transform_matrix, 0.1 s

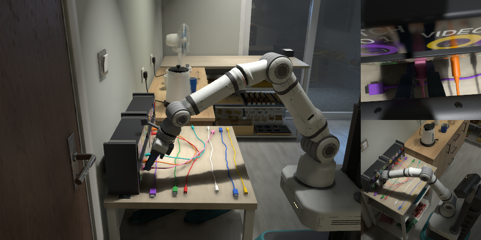R 735 137 61, 49 -2 -87, -6 -100 0, 16. Base. Camera 637 1154 624, -2 -93 -36, -100 2 -1
matrix: 0.872 -0.058 0.486 0.735 -0.053 -0.998 -0.025 0.137 0.487 -0.004 -0.874 0.061; gripper: 0.016
base: 0.000 0.000 0.000

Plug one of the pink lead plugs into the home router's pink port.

matrix: 0.862 -0.059 0.504 0.743 -0.053 -0.998 -0.026 0.136 0.505 -0.004 -0.863 0.060; gripper: 0.000
